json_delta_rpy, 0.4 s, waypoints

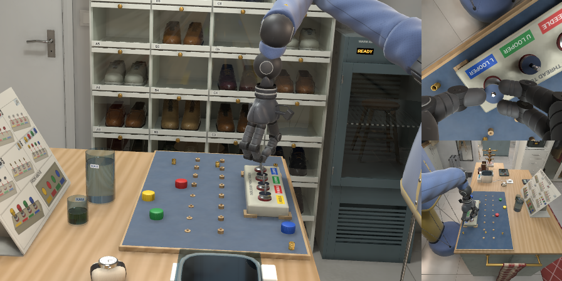R 528 -254 76, 0 -1 -100, 54 84 -1, 15, tips 0 -19 158, 15 18 160, -15 18 160. Camera 563 1376 610, 6 -96 -29, -100 -8 4

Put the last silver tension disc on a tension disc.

{"arm": {"position": {"x": -1.0, "y": -0.4, "z": -17.3}, "grip": 0.00, "thumb": {"thumb_x": 0.0, "thumb_y": 2.8, "thumb_z": -1.2}, "index": {"index_x": 0.0, "index_y": -1.1, "index_z": -0.6}, "middle": {"middle_x": 0.0, "middle_y": -2.7, "middle_z": -1.3}}}
